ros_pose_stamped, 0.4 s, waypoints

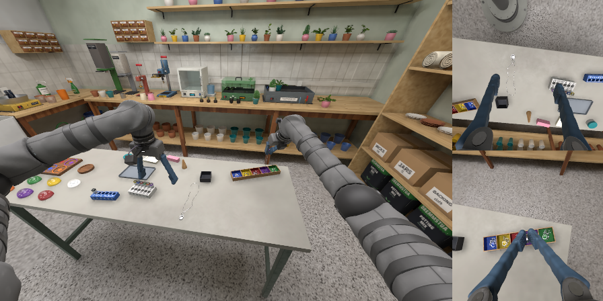R 819 -79 160, 47 23 -85, 40 -92 -3, 3. L 475 360 210, 0 0 -100, 0 100 0, 124. Camera 107 17 625, 81 16 -56, 19 -98 0
right_pose: {position: {x: 0.8188, y: -0.0790, z: 0.1597}, orientation: {x: -0.943, y: -0.191, z: -0.263, w: 0.068}}
right_gripper: {position: 0.0029}
left_pose: {position: {x: 0.4748, y: 0.3597, z: 0.2100}, orientation: {x: 0.000, y: 1.000, z: 0.000, w: 0.000}}
left_gripper: {position: 0.1240}

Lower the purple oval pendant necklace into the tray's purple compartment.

right_pose: {position: {x: 0.8196, y: -0.0779, z: 0.0715}, orientation: {x: -0.932, y: -0.187, z: -0.287, w: 0.117}}
right_gripper: {position: 0.0002}
left_pose: {position: {x: 0.4748, y: 0.3598, z: 0.2100}, orientation: {x: 0.000, y: 1.000, z: 0.000, w: 0.000}}
